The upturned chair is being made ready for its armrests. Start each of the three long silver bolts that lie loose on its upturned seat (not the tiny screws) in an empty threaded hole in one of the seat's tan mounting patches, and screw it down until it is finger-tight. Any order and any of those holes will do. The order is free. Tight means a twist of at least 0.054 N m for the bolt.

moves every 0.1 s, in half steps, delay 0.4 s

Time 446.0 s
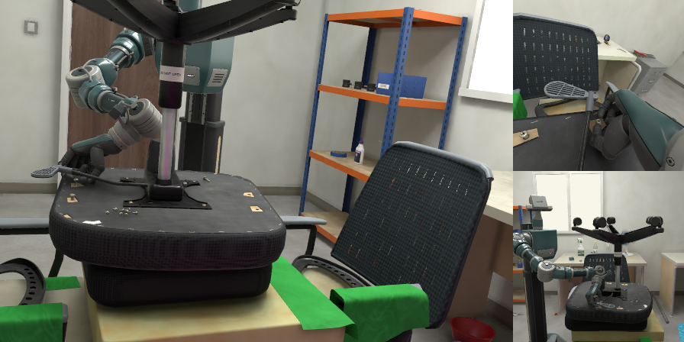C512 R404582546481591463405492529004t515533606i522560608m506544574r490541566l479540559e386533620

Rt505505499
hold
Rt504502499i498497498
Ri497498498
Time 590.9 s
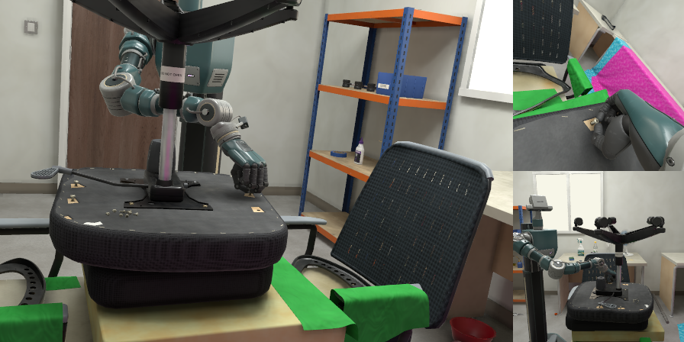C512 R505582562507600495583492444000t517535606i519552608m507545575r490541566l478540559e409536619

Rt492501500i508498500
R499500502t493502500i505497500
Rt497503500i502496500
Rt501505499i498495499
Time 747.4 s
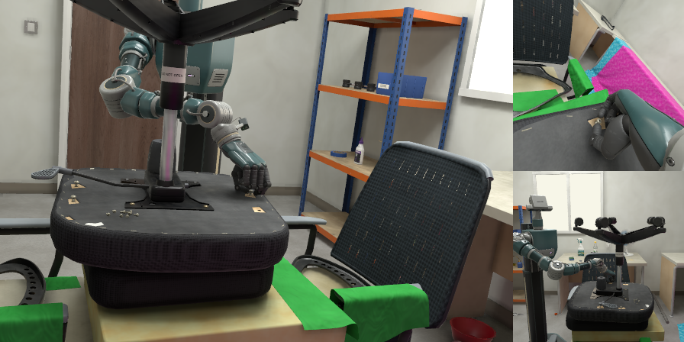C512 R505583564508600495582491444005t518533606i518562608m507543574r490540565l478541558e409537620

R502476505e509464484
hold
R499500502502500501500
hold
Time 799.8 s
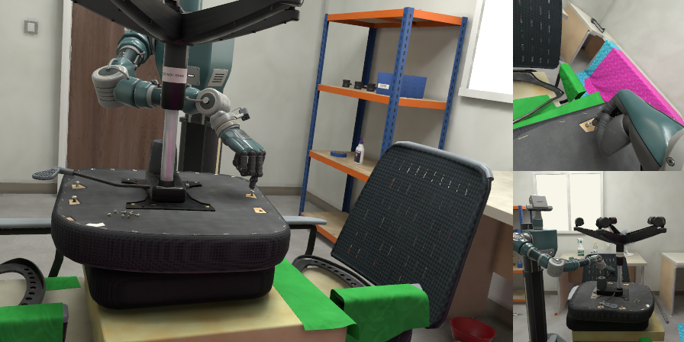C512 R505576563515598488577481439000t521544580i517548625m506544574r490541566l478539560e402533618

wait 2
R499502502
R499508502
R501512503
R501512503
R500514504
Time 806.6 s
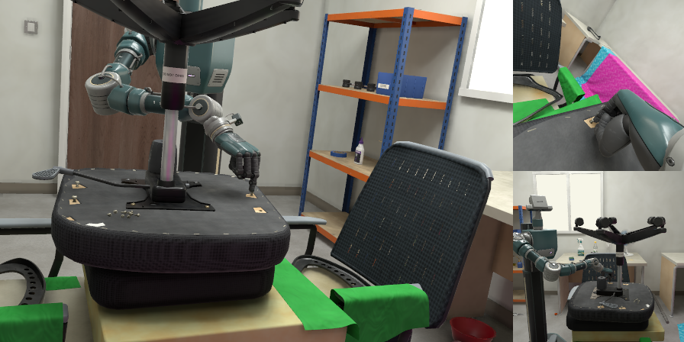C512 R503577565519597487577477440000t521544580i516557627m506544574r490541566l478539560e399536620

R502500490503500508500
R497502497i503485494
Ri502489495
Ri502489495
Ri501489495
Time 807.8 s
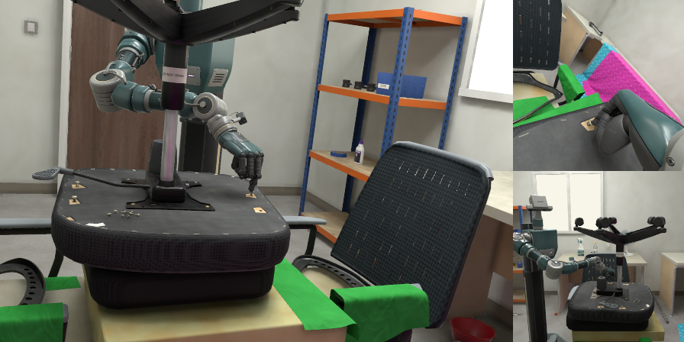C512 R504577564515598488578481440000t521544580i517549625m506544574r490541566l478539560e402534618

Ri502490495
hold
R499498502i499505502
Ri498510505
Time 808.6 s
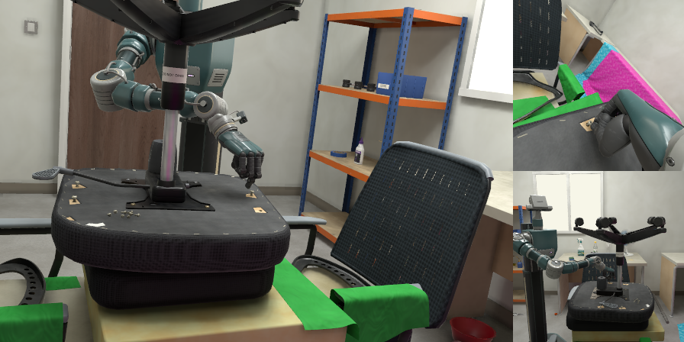C512 R504576563514598488578482440000t521544580i518544623m506544574r490541566l478539560e402533618

R501500503
hold
R501496503497500501500
R503492503491498505500
R506490507483496510500
R511494509474494515500
R511498509471494518500
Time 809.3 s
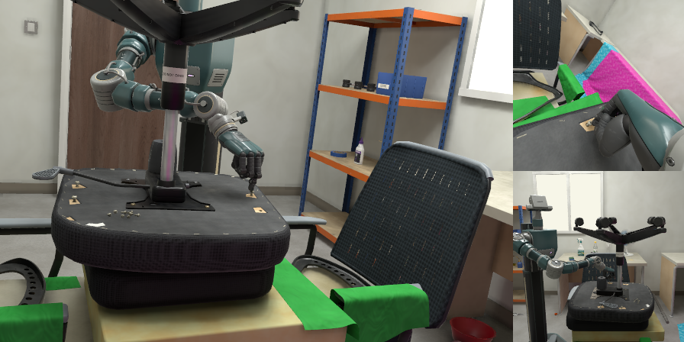C512 R504576563514598488578482440000t521544580i518547624m506544574r490541566l478539560e403533618

R511498509471494518500e517512505
R508500508474494515500e514518508
R508498508480496511500e512514507
R504498506488498508500
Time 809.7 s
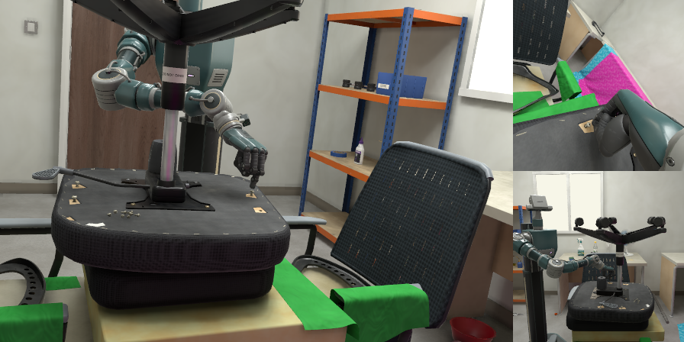C512 R506575563505596473581480445000t521544580i518547624m506544574r490541566l478539560e405532617

hold
hold
hold
hold
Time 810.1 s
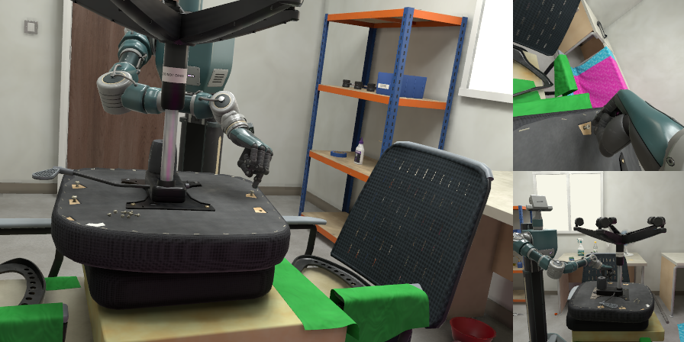C512 R507575564498591460585480451000t521544580i518547624m506544574r490541566l478539560e407535619

hold
hold
R498504504
R498508506e499516508
Re501518509
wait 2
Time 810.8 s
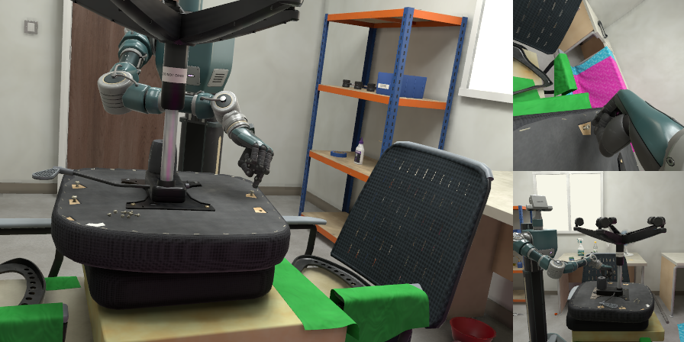C512 R507575564498591459585480451000t521544580i518547624m506544574r490541566l478539560e407535619

R501500503
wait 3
R501500498
R502500494
R502502496
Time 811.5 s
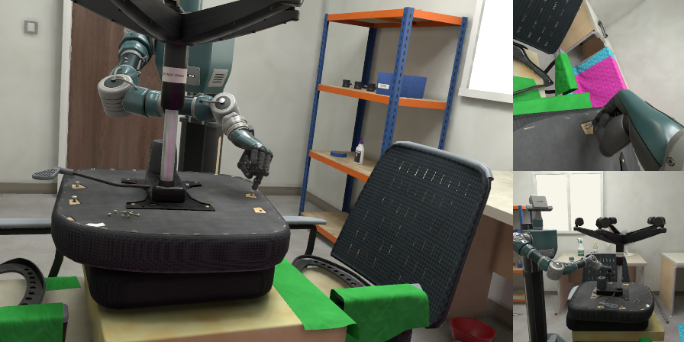C512 R507576564498591460585480451000t521544580i518547624m506544574r490541566l478539560e407537620

R500504500
hold
hold
hold
R497502501
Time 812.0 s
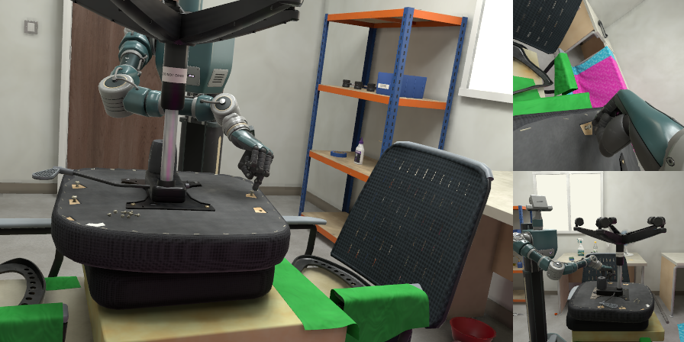C512 R507577564498591460585480451000t521544580i518547624m506544574r490541566l478539560e408537620

R496506500
R494510500
R493514497
R493518497499500502500
R492516499i500498499
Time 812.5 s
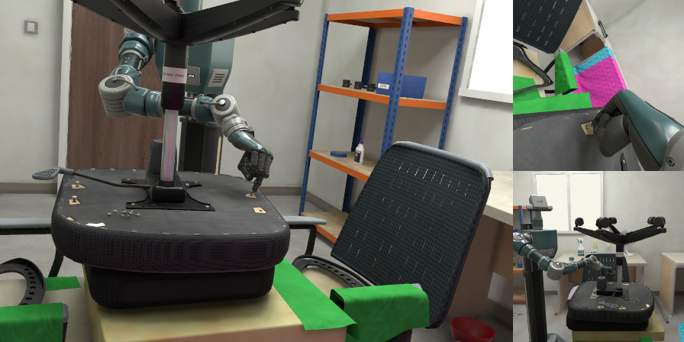C512 R507577563498591459585480451000t521544580i518548625m506544574r490541566l478539560e407537620

R495510502
R493510501i500497499
R492514499i500498499
R490514498
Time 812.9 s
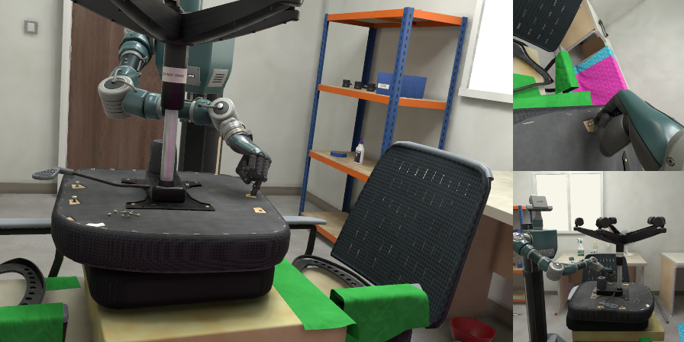C512 R506580562497591459585480451000t521544580i517550625m506544574r490541566l478539560e407538621

R492514499i500499500
R494512500
R494512500
Ri500498499
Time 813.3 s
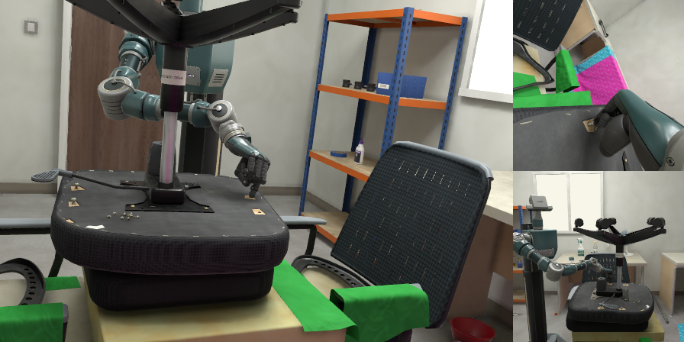C512 R505581562498591459585480451000t521544580i517548624m506544574r490541566l478539560e407539621

hold
hold
R502490501i500497499
R501480503
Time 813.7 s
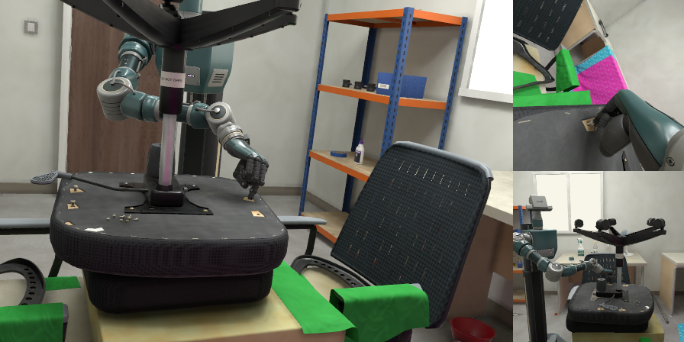C512 R505582562498591459585480451000t521544580i517549625m506544574r490541566l478539560e406539621

R505470504
R505468504i500501500
R505476504
Ri500502501
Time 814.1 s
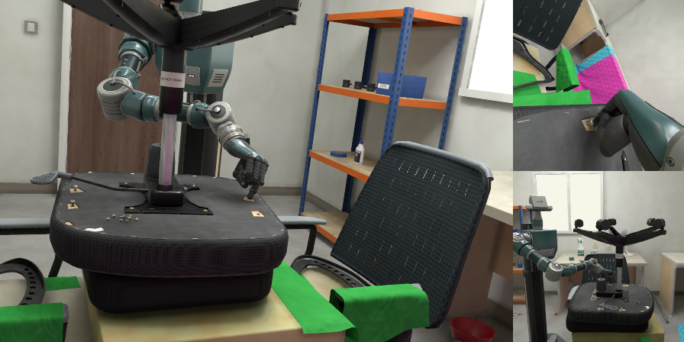C512 R505580562497591459585481451000t521544580i517547624m506544574r490541566l478539560e406539621

Ri500499500
Ri500499500
Ri499500500
R501500503i500501500
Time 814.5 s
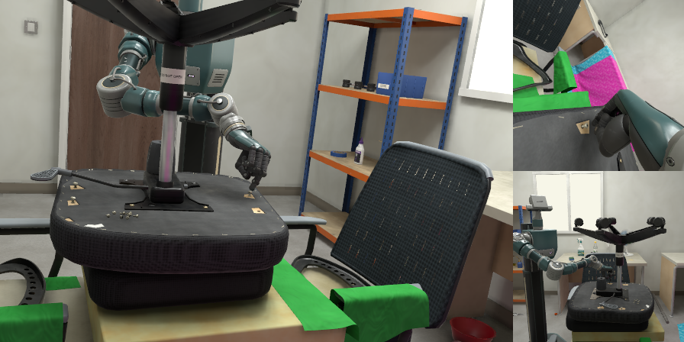C512 R505576562497591459585481451000t521544580i517548624m506544574r490541566l478539560e406537620

hold
hold
Ri500499500
Ri500500501
R499498502
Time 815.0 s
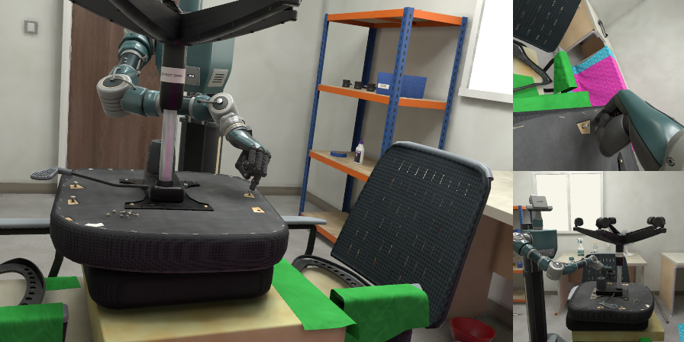C512 R505576562497591459585481451000t521544580i517547624m506544574r490541566l478539560e407537620

R501492503507500499500
R501484503516500498500
R503486503527502498500
R502492505536504498500
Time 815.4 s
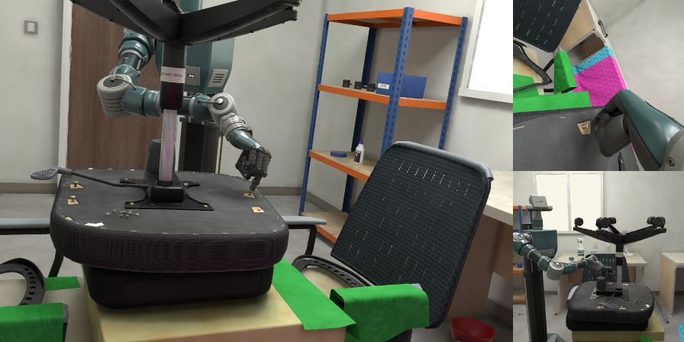C512 R506576562497591459585481451000t521544580i517547624m506544574r490541566l478539560e407537620

R501498507540504497500
R502496505538502497500e518474488
R502498505531502498500e514470487
R502498505522502499500
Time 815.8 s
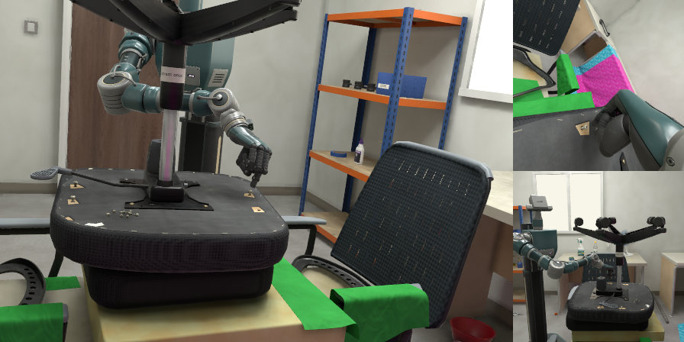C512 R506574563498596472584487448000t521544580i518547624m506544574r490541566l478539560e409534618

R500498504512502498500e504488495
R499498502
hold
hold
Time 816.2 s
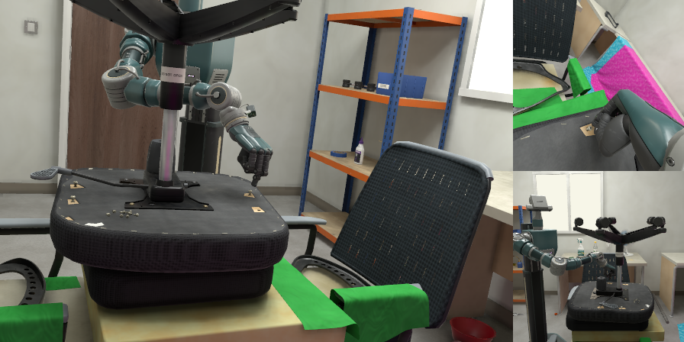C512 R507574565500600497583498445000t521544580i518547624m506544574r490541566l478539560e412529616

Ri499502501
Rt500501507i499510503m500500504
Rt498494527i500527505m499503522
Rt496470542i501545502m498525542
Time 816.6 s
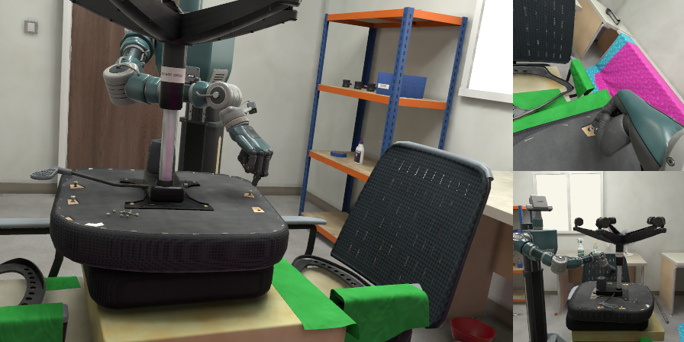C512 R507574565500600500583500444000t521544580i518547624m506544574r490541566l478539560e412528616

Rt495447534i504546497m500549543l501500500
Rt496452516i506531495m501557527
Rt498471501i506518496m502536508
Rt499489498m501519501
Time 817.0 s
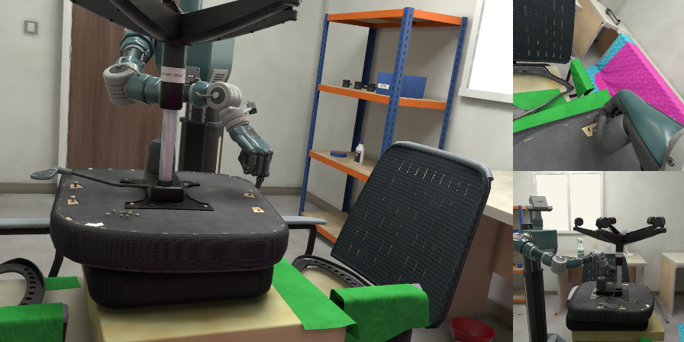C512 R507574565500600500583500444024t518529616i517581629m505555608r490541566l478539560e412528616

hold
hold
Rt500509501i500493501m500491500
Rt500511501i500488501m500488500
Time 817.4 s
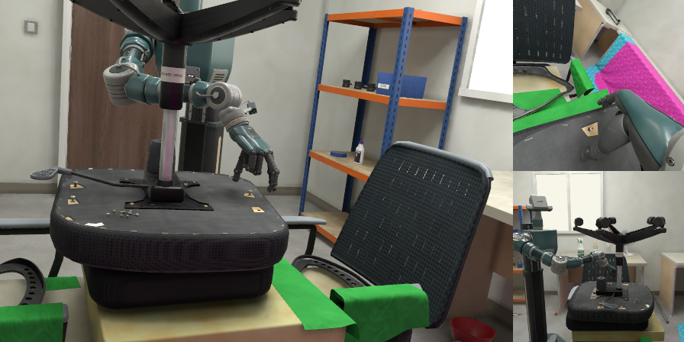C512 R507574565500600500583500444096t515489624i523604625m506602625r490541566l479539560e412528616

Rt500512501i500488501m500489500
Rt500512500i500489500m500489500
Rt500512500i500489500m500488500
Rt500512500i500490500m500488500
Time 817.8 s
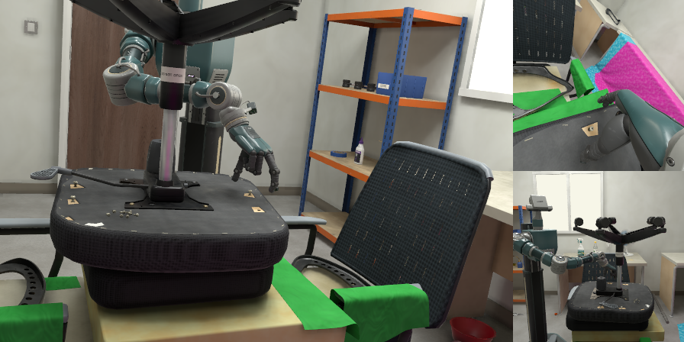C512 R507574565500600500583500444083t515498624i524596626m506596625r490541566l479539560e412528616

Rt500512500i500489500m500488500
Rt500510500i500489500m500488500
Rt500509500i500488500m500488500
Rt500509500i500487500m500488500
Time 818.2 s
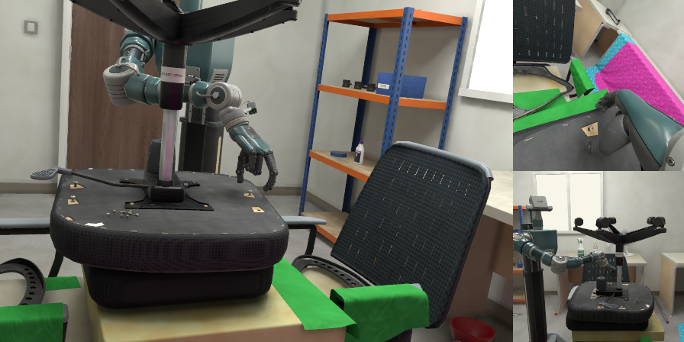C512 R507574565500600500583500444059t515510625i524584626m506584625r490541566l479539560e412528616

Rt500510500i500494500m500494500
Rt500500499m500499499
Rt501511497i499492498m500493498r500500499l500500499
Rt500502500i500498500m500498500r500499500l501500500
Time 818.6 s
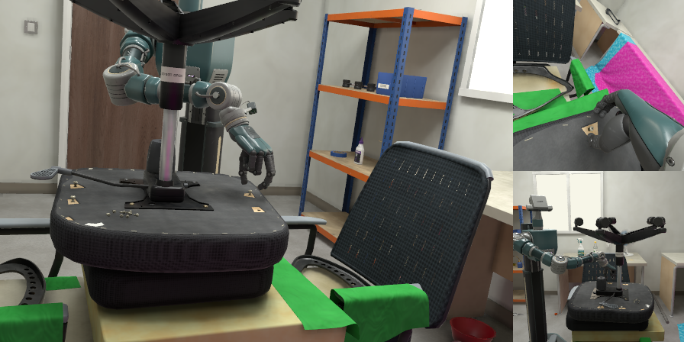C512 R507574565500600500583500444033t515522625i524570626m506569626r490541566l479539560e412528616

Rt501508499i500496499m500497499r500500499l500500499
Rt502519494i499491497m500492497r500500497l500500498
Rt500501500i500499500m500499500r499500500l500500501
Rt499493502i500504501m500503502r500500501l500500501
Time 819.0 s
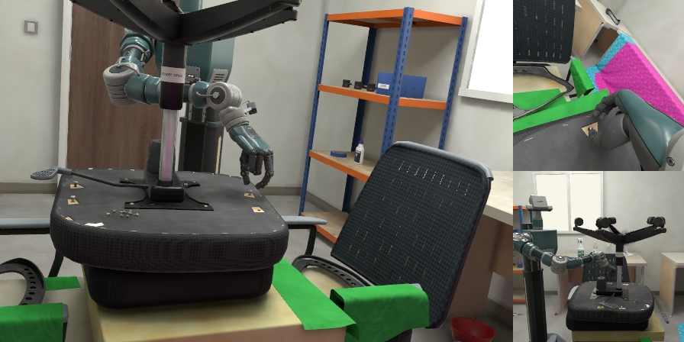C512 R507574565500600500583500444018t515530624i523563625m506563625r490540566l479539559e412528616

Ri501507502
hold
hold
Rm500501500
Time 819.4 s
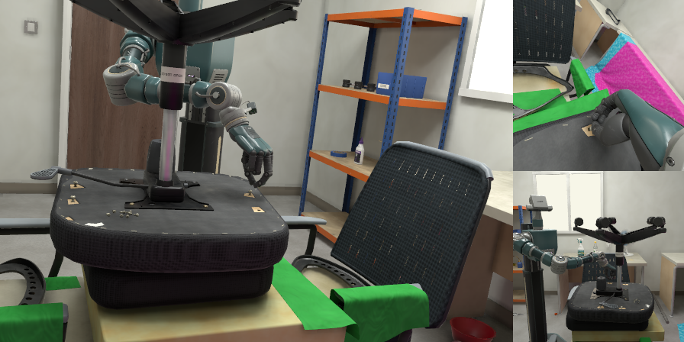C512 R507574565500600500583500444011t516535623i523561625m506561624r490540565l479539559e412528616

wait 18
R496506505
R492514508
R492518508
R498518506
R500514504
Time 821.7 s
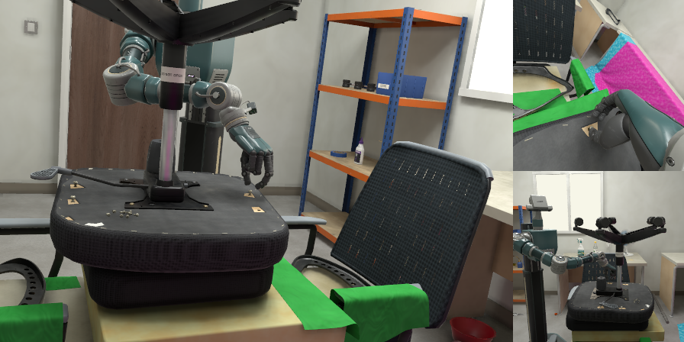C512 R507574565500600500583500444021t515529624i524564625m506565625r490540566l478539559e411528616

R501508503
R499502502
hold
hold
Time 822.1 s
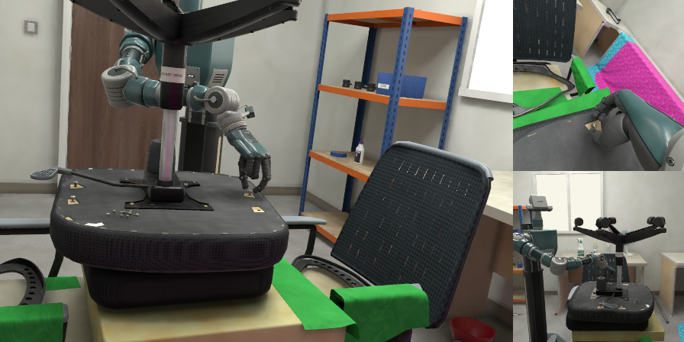C512 R506578566500600500583500444021t515529624i524564625m506565625r490540566l478539559e411530617

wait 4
Rt500505500i500495500m500495500
hold
Rt500505500i500495500m500494500
Rt500504500i500495500m500494500
Rt500504500i500495500m500494500
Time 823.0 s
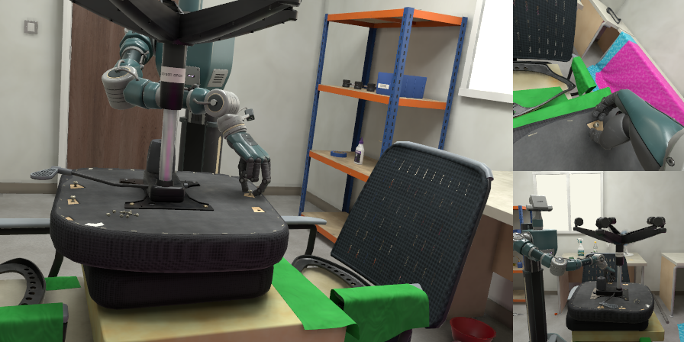C512 R506579566500600500583500444021t515529624i524564625m506565626r490540566l478539559e411531617

Rt500504500i500494500m500494500
Rt500505500i500494500m500499499
Rt500505499i499498499m500496498
Rt501514494i498495497m499492495r500500498l501500498
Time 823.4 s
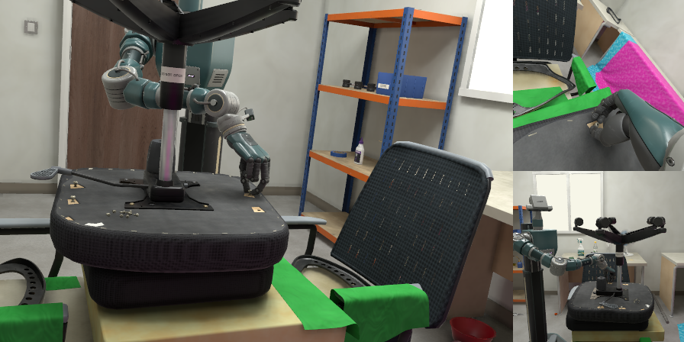C512 R506579566500600500583500444008t515535624i524558626m506557626r490540566l478539559e411531617

Rt502521491i498493496m499487494r500500497
Rt501513495i499497499m499491496l501501497
Rt499507498i500500499m500492497r500500497
Rt499509496i499498498m500492496r500500497l501500498
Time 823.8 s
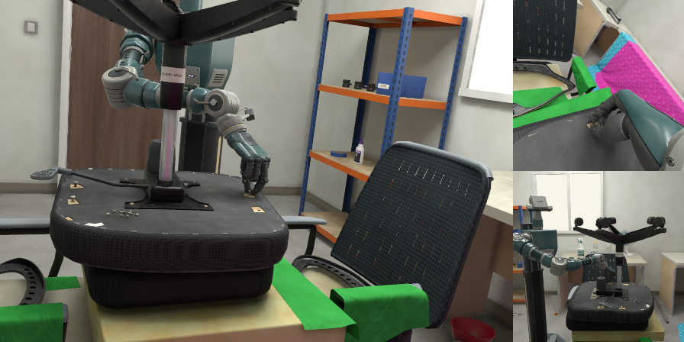C512 R506579566500600500583500444002t516537625i523551625m507557626r490540566l478539559e411531617

Rt499507497i500498499m500494497l500500498
Rr500500497l500500498
Rt498508497m499493497l500500498
Rt498507498r500501497l500501498
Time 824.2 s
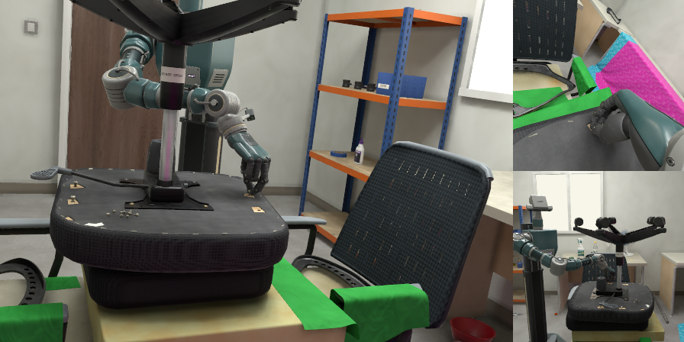C512 R506579566500600500583500444000t518540623i523551624m506555626r490540562l479540556e411531617

Rt498510496i499497499m499492496l500501498
Rt499512495i499496498m499491495l500501498
Rt499515494i498495498m499490495r499501499
Rt499517493i498494497m499489494r499501499l500501499
Rt501528485i497488494m499483490r499501499
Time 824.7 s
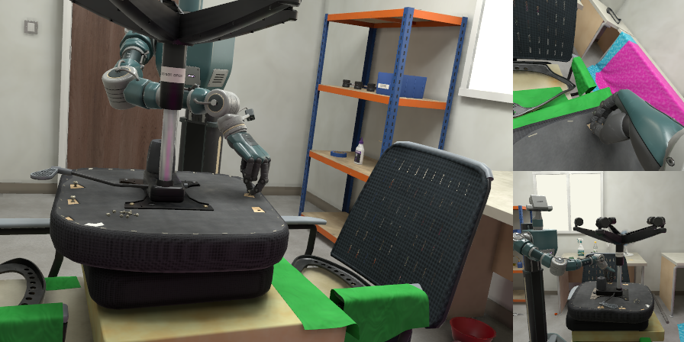C512 R506579566500600500583500444000t518540623i523551624m506556626r490541558l479540553e411531617

Rt503535478i496483491m499479487r500501499
R496500498t503535478i496482491
R492500499i495480490m499480488
Rt502529481
Rt504524484i494479490m499482489
